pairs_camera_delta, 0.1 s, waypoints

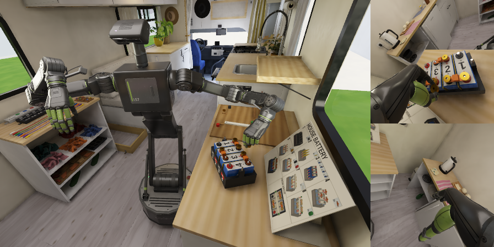R -455 -9 681, 6 83 56, 32 51 -80, 96, tips 15 -12 123, 21 106 124, 4 106 125, -13 107 122, -28 104 102. L 312 102 824, 6 82 56, 84 -35 42, 9, tips 14 -30 124, 15 -63 125, 6 -45 63, -10 -43 56, -22 -41 51. Base. Camera 726, -7 -83 -56

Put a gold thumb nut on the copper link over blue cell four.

R: position x=+0 y=+0 z=+0 rotation rx=+0.0 ry=+0.1 rz=-0.1 thumb thumb_x=+0 thumb_y=+0 thumb_z=+0 | L: position x=-4 y=+7 z=-15 rotation rx=-0.2 ry=+4.3 rz=+2.6 grip=-9 thumb thumb_x=+2 thumb_y=-13 thumb_z=-3 index index_x=+2 index_y=+13 index_z=-5 middle middle_x=+0 middle_y=+0 middle_z=+0 ring ring_x=+0 ring_y=+1 ring_z=+0 little little_x=+1 little_y=+1 little_z=+0 | base forward=-1 left=+0 turn_left=+0.0
